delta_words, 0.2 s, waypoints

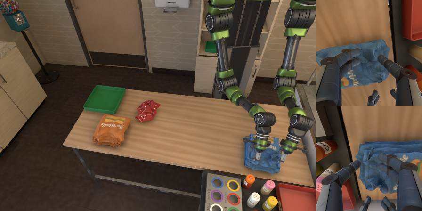R 471 1075 604, 0 100 0, 20 0 98, 36, tips 0 -27 146, 12 26 147, -12 26 147. L 612 1075 586, 0 100 -1, -54 0 -84, 36, tips 0 27 146, 12 -26 146, -12 -26 147. Base. Camera 1190, -4 73 68, 100 6 0

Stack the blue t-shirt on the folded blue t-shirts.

R left 32 up 38 away 34 tipaway 0 open 1t500501500i500500500m500500500 L right 25 up 38 away 11 tipaway 0 open 1t500500500i500501500m500500500 B500500500
